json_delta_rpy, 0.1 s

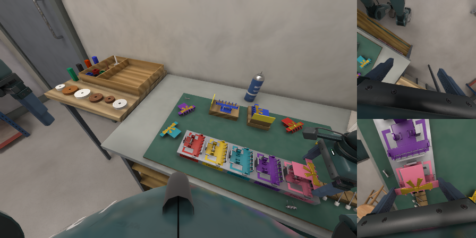R 268 -397 916, 0 -1 -100, 93 -37 0, 100. L 309 342 1105, 0 0 -100, 0 100 0, 110. Base. Head 0 46. Camera 110 0 1310, 70 0 -72, 0 -100 0

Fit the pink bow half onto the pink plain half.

{"right": {"position": {"x": 0.0, "y": -0.3, "z": -1.3}, "grip": 0.84}}
